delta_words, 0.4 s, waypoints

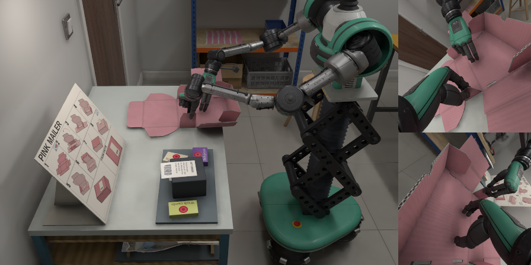R 23 882 1443, -25 97 2, -16 -3 -99, 63, tips 15 8 124, 24 86 125, 6 85 125, -10 40 66, -21 39 59. L -33 838 1285, -12 99 -2, 11 0 -99, 0, tips 15 -40 124, 24 -52 126, 7 -52 124, -10 -43 56, -22 -42 51. Base. Camera 901, 0 58 81, 100 0 0

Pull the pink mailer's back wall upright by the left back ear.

R left 3 down 19 away 6 tipaway 3 cw 1 close 1t500500500i499498501m500499500r500500500l500500500 L right 29 down 1 away 7 tipnear 2 ccw 3 tipleft 13t505465480i494521490m497515491r500500500l501500500 B500500500
